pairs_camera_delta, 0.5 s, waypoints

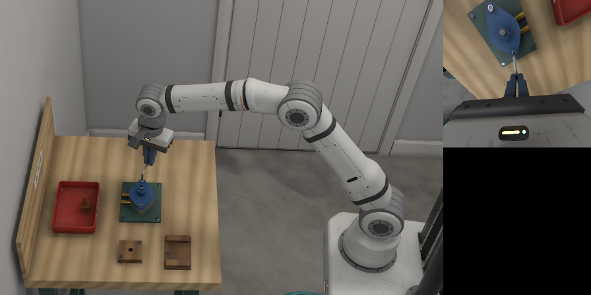R -198 33 1863, -11 68 73, -93 -32 16, 4. Camera 1427, 9 -71 -70

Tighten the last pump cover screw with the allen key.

position x=+19 y=+12 z=-4 rotation rx=-2.5 ry=+12.0 rz=+9.2 grip=-4
